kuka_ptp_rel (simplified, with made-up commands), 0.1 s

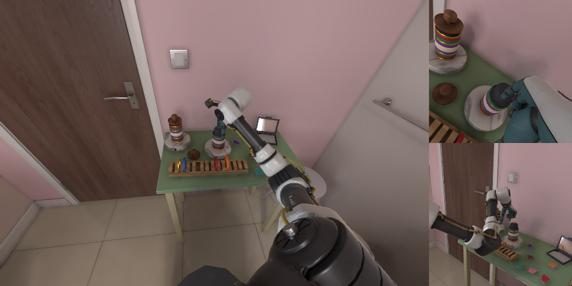R joints 28 49 101 36 -91 38, 511 -496 200, 0 12 -99, 85 -53 -7, 56, tips 15 -2 125, 15 95 125, 6 44 74, -10 40 66, -21 39 59. Torso joints 302. Head -41 38. Camera 90 -63 650, 55 -52 -66, -66 -75 4

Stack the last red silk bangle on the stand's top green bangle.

PTP_REL {A1 0.72, A2 -4.54, A3 0.87, A4 -7.28, A5 -4.09, A6 -3.71}
GRIP(56.3)
